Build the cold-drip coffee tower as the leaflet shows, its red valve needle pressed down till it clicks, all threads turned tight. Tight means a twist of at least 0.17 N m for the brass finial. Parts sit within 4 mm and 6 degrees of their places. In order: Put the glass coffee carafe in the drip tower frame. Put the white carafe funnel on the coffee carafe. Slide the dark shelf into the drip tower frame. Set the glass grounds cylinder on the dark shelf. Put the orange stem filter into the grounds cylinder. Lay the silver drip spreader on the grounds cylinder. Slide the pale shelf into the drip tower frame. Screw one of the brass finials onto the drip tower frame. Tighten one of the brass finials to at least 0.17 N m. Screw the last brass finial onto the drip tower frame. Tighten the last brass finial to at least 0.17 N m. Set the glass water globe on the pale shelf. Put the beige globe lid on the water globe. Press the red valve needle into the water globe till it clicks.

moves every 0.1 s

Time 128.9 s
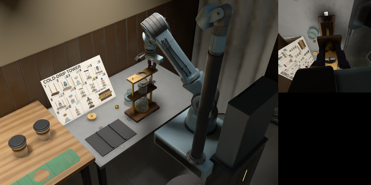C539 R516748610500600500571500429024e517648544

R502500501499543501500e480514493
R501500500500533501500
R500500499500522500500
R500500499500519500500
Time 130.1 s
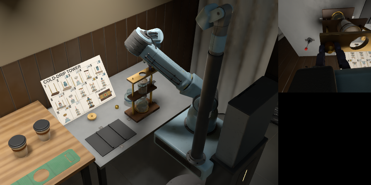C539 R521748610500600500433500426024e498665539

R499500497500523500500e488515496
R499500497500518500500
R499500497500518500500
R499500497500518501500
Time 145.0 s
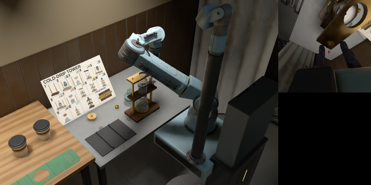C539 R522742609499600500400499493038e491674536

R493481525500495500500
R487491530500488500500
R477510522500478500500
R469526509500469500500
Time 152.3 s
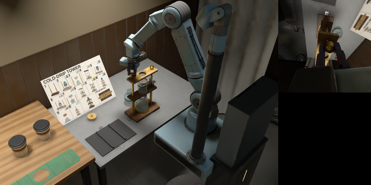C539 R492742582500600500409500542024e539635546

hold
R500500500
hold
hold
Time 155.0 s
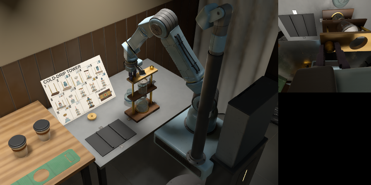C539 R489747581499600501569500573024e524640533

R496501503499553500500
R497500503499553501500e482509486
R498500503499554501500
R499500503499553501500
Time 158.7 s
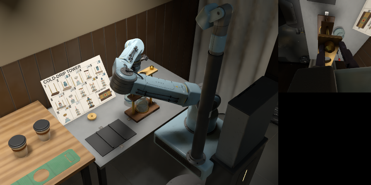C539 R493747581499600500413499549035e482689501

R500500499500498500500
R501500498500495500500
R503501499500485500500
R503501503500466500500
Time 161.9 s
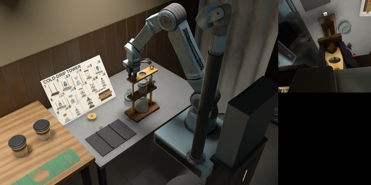C539 R493747580499600500430499572035e535636543

R505500506500446500500e512499515
R504500507500445500500e511501516
R501500507500453500500e510501514
R498500504500471501500e505502509
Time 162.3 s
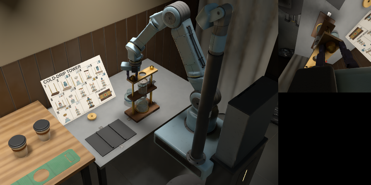C539 R494747582499600500400499506035e540637550

R496500502500486500500
R498500500500495500500
R499500500
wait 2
R499500500500501500465
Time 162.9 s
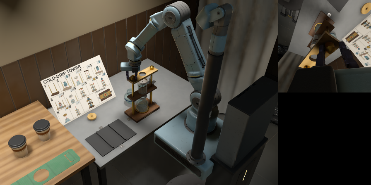C539 R494747583499600500400499498035e540637551

hold
hold
hold
hold
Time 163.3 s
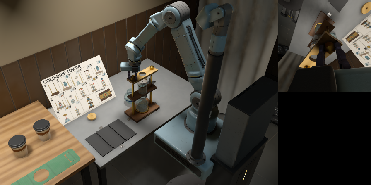C539 R494747583499600500400499498025e540637551

hold
R499500499500508500500
R498500497500529500500
R498500495499546500500
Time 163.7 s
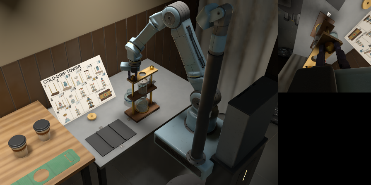C539 R494747582499600500401499517024e539637549

R497500495499553500500
R496500496500554500500
R495500496500553500500
R495500497500553500500e486501484
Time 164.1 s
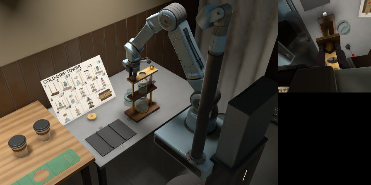C539 R492747580499600500436500576024e534637544

R494500498500553500500e485502484
R494500499499554500500e485503485
R494500499499553500500
R495500500499553500500
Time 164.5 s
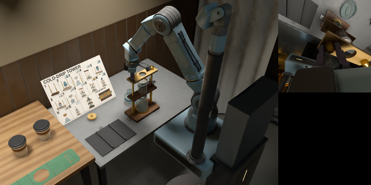C539 R490747580499600500519500598024e528638537

R495500501499554500500
R495500502499553500500
R496500502499552500500
R497500503499552500500
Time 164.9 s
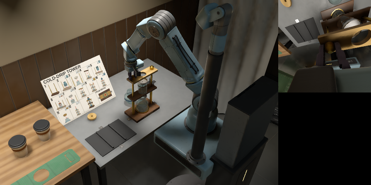C539 R488747581499600501584500554024e522641532

R498500503499554500500e483510486
R498499502499547500500
R499499501499534501500
R499499500499523501500
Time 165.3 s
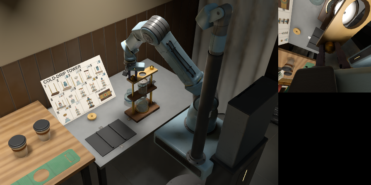C539 R488747583500600501600500494024e516644527

R499499499499518500500
R499499499499517500500
R499499499499518501500
R499499499499518501500
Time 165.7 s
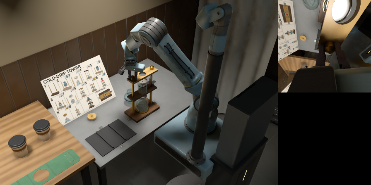C539 R488747584499600501593501463024e513646525

R499499499499518500500
R499499499499517500500e492505493
R499499499499517501500
R499499499499517501500
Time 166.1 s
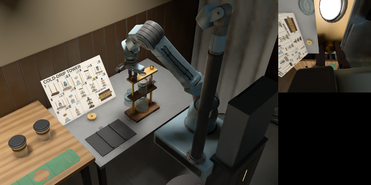C539 R488747585500600500582501443024e510648523

R499500499500518501500
R499500499500518500500
R499500499499518500500
R499500499499517501500
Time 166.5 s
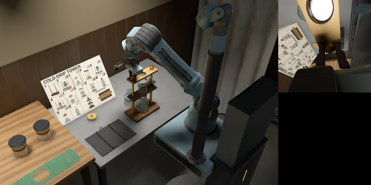C539 R489747585500600500561500421024e507650521

R499499499499517501500
R499499499500517501500
R499499499500517500500
R500500499499523500500
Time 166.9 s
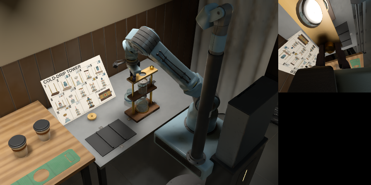C539 R490747586500600500539500408024e505652519

R501500499499537501500
R502500499500543501500e484517485
R501500498500533501500
R499500498500523501500
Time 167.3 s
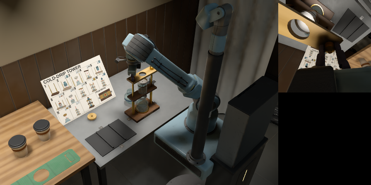C539 R491747586500600500487500401024e500658515

R499500498500519501500
R499500498500518501500
R499500498499517501500
R499500498499523500500
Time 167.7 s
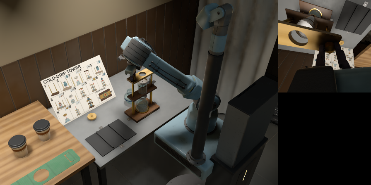C539 R492747586499600500460500408024e497661512

R500500496499537500500
R501500495500548501500
R501500494500552501500
R500500494500552501500e482532485
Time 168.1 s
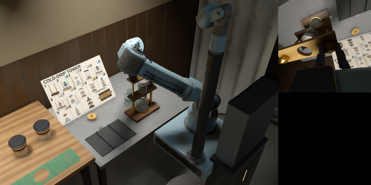C539 R494747584500600500412500452024e490671507

R499500494500552501500
R498500493499553501500
R497500493499553501500
R497500494500546500500
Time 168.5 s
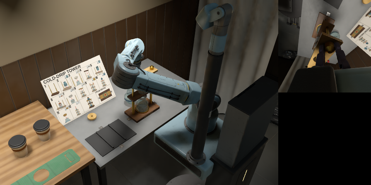C539 R494747582499600500404499529024e484685502

R497500497500524500500
hold
hold
R500500500500500500500
hold
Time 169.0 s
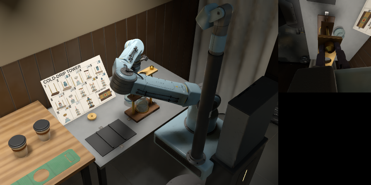C539 R493747581500600500413499549024e482689501

hold
hold
R499500500500500500511
hold
hold
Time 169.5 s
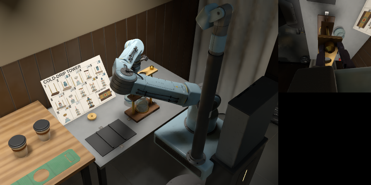C539 R493747581500600500413500550035e482689501

hold
hold
R500500499500497500500
R502500498500493501500
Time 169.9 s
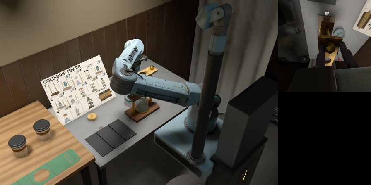C539 R493747581500600500412500548035e482689501

R503500501500478501500
R503500505500460500500
R501500507500448500500
R500499508500445500500
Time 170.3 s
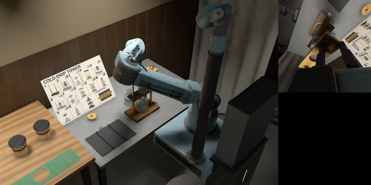C539 R494748583499600500401499486035e486679504

R499499508500446500500
R497500507500446500500
R495500506501445500500
R494499505501446500500
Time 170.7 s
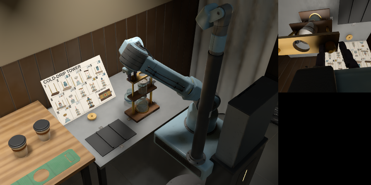C539 R493748586499600500443500418035e494666511

R493499504500445500500
R493500502500445500500
R492500500500445500500
R492499499500446500500
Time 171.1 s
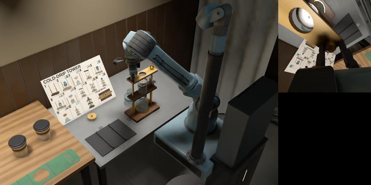C539 R489748586499600500523500403035e502655518

R493499498501445500500
R494500496501446500500e516485512
R494500494500445500500e516487512
R496500494500445500500
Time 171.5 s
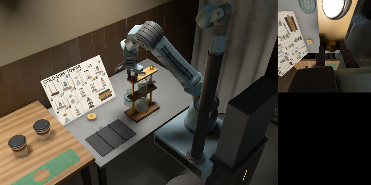C539 R487747585499600500587501451035e510648524

R498500493500446500500
R499500492500445500500
R500500492501445500500
R502500492501446500500
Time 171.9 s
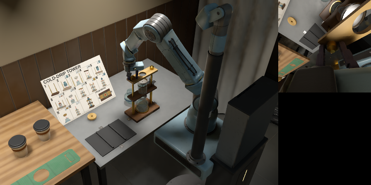C539 R486747581499600500595501532035e518643530

R504500493501445500500
R505500494500445500500
R506499495500446500500e514493510
R507500496501445500500
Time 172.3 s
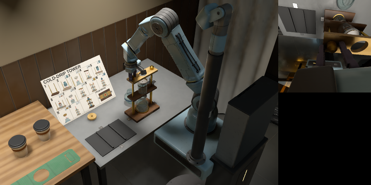C539 R489747579499600500540500592035e526639535

R507500498501446500500
R508500500500445500500
R508500501500445500500
R508500502501446500500
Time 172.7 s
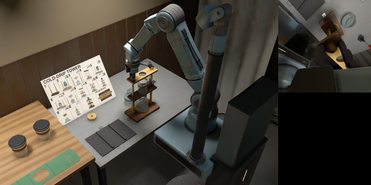C539 R492747579499600500459500591035e532637541

R507500504501446500500
R506500506500446500500
R504500507500445500500e511501514
R503500508500445500500e510501514
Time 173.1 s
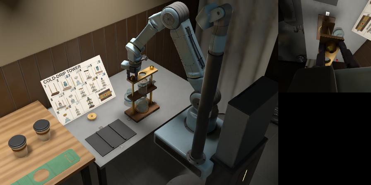C539 R494747581499600500405499531035e538636547

R501500506500457500500
R498500504500476500500
R496500501500490500500
hold
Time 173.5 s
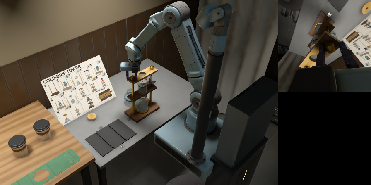C539 R494747583500600500400500498035e540637551

hold
R499500500500501500465
hold
hold
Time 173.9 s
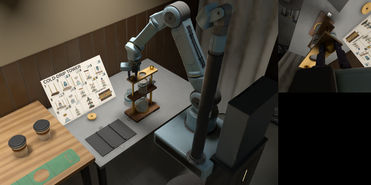C539 R494747583500600500400500498025e540637551

hold
hold
hold
R499500500500505501500
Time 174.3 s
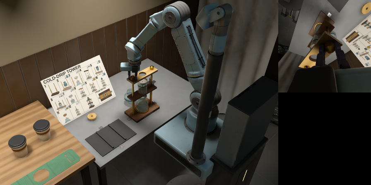C539 R494747583500600500400500499024e540637551

R499500498500523501500
R498500496500542500500
R497500495499550500500
R496500495499550501500
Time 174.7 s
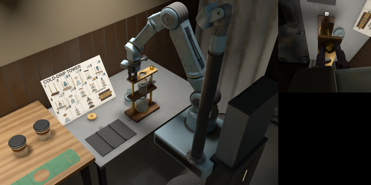C539 R493747581499600500417500556024e537637548

R496500496500550500500
R495500497500551500500e486501484
R495500497500551500500
R495500498500551500500
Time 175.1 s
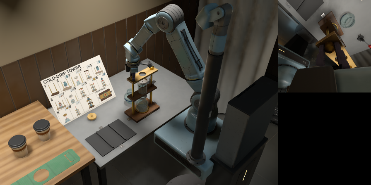C539 R491747580499600500479500598024e532637541

R494500499499551500500
R495500500499550500500
R495500500499549500500
R495500501499551500500
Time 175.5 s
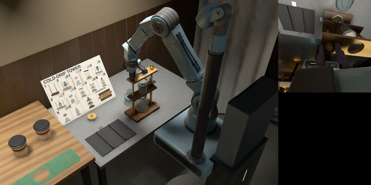C539 R489747580499600501552500586024e527639536

R496500502499550500500e484507487
R496500502499551500500e483508486
R497500502499549500500e484508488
R497500503499549500500
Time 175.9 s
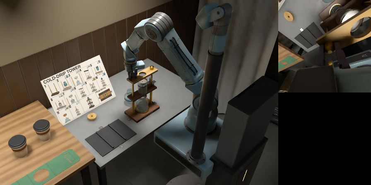C539 R488747582499600501597500526024e520642531

R498500503499550501500
R499500503499547501500
R499500501499535500500
R499500500499522500500
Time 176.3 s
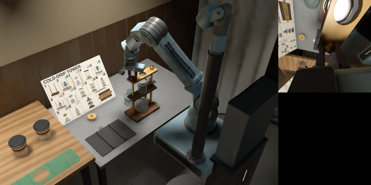C539 R488747584499600500596501471024e514645526

R499500499499518501500e493506493
R499500499499517501500
R499500499500516500500
R499500499500516500500
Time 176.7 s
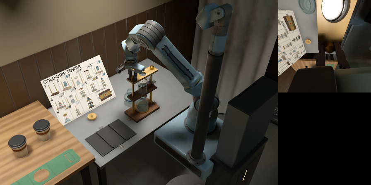C539 R488748585500600501583501444024e511647524

R499500499499517500500
R499500499499517501500
R499500499499516501500
R499500499500516500500
